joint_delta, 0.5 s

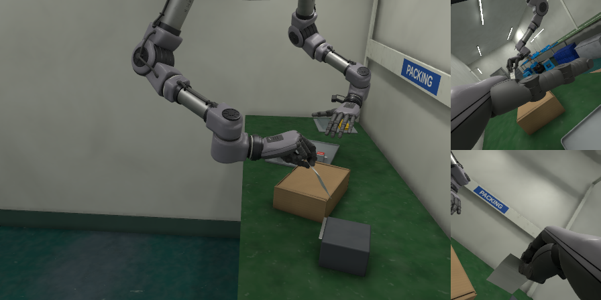R joints -24 22 99 120 -45 -108, 342 -169 1013, 50 55 -67, 44 50 74, 0, tips 15 40 124, 21 50 125, 5 51 124, -12 43 57, -28 40 52. L joints -30 28 102 91 -65 -99, 202 219 942, 9 -40 -91, -21 89 -41, 89, tips 121 -17 54, 27 -118 119, 5 -123 122, -17 -118 118, -41 -109 98. Torso joints 718. Base. Camera 838 -977 1434, -65 66 -39, 71 71 2

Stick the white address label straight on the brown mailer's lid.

R567403468309228570500t502514495i499490496m500495498r500500501l500500501 L500500500500500500501t500500500i500501500m500500500r500500500l500500500 B500500500
